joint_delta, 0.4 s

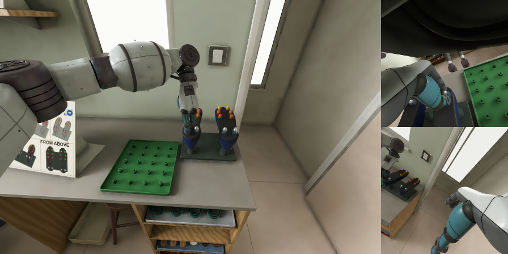R joints 105 82 -17 124 -84 110 -142, 469 -433 469, 0 0 -100, 100 0 0, 119, tips 21 -14 152, 30 130 154, 6 130 155. L joints 127 25 -92 78 130 -104 -107, 709 42 173, -1 0 -100, 96 27 -1, 6, tips 22 -39 154, 24 -74 155, 9 -56 79. Torso joints 369. Base. Head 3 36. Camera 243 5 514, 81 4 -59, 5 -100 0

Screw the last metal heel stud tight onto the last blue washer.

Rt500500500i500500500 L500500500500500500500506t499503500i499495500m500501507 B500500500
